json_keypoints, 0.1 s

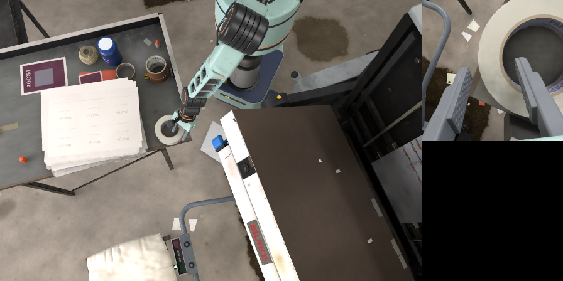R 617 -57 29, 44 -13 -89, -28 -96 0, 44. Camera 935 246 1381, -25 -12 -96, -43 90 0
{"arm": {"points": [563.9, -42.1, 135.6, 625.8, -26.4, 29.1, 608.0, -87.9, 28.9]}}

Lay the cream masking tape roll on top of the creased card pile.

{"arm": {"points": [571.4, -44.2, 119.0, 632.5, -28.4, 12.0, 614.7, -89.8, 11.9]}}
